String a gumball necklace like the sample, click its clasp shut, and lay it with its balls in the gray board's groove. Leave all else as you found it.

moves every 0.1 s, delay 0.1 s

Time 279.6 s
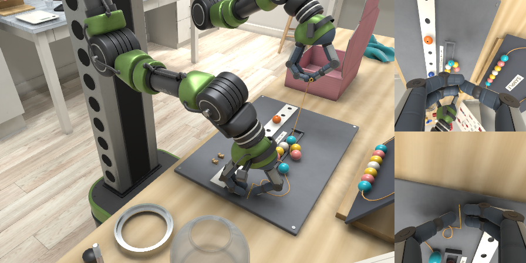C536 R528630371500600500407500536011t500485629i512514630m488514631e450576438 L569590424500593463583479449000t500507629i512497628m488491631e512576521

R504499512
R503500510
hold
hold
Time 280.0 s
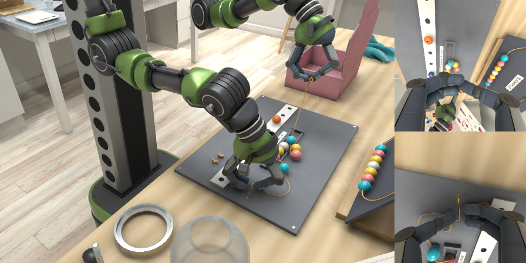C536 R529630375500600500407500536011t500485629i512514630m488514631e449577440 L569590424500593463583479449000t500507629i512497628m488491631e512576521

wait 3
R499501501
R500502501
R500503501
R500503500
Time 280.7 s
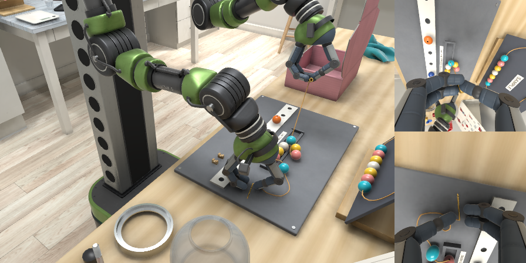C536 R529630375500600500407500536011t500485629i512514630m488514631e449577440 L569590424500593463583479449000t500507629i512497628m488491631e512576521

R499503500
hold
R499499501
Rt500499501
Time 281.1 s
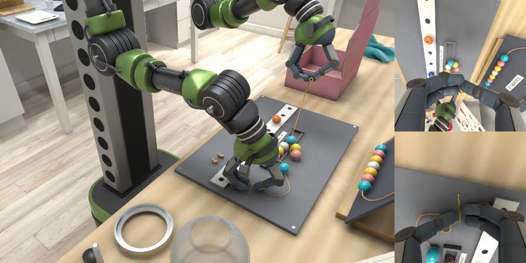C536 R529631375500600500407500536011t500486629i512514630m488514631e449577440 L569590424500593463583479449000t500507629i512497628m488491631e512576521

hold
Rt500499501
hold
hold
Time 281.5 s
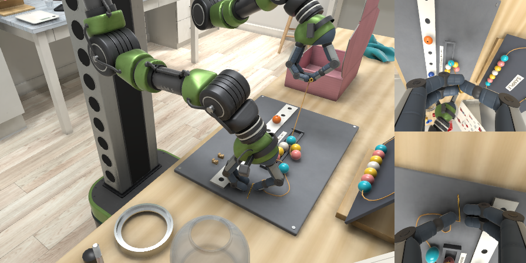C536 R529631375500600500407500536011t500485629i512514630m488514631e449577440 L569590424500593463583479449000t500507629i512497628m488491631e512576521

Rt500499501
Rt500505500i500495500m500495499
hold
Rt500505500m500495500
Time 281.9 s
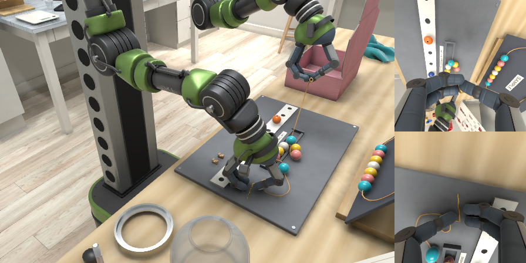C536 R529631375500600500407500536010t500486630i512513630m488513631e449577440 L569590424500593463583479449000t500507629i512497628m488491631e512576521

Rt500505500i500495500m500495500
Rt500505500i500495500m500495500
R499500501t500502500i500498500m500498500
Rt500502499i500499499m500498499
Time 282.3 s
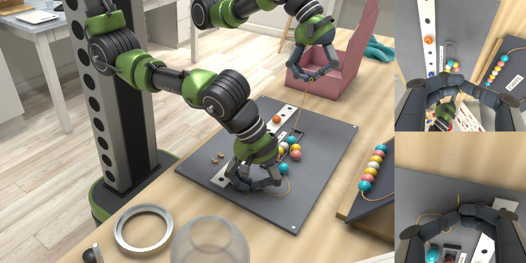C536 R529631375500600500407500536000t500492629i512507631m488507631e449577440 L569590424500593463583479449000t500507629i512497628m488491631e512576521

R499501501t500503498i500498499m500497499
hold
hold
hold
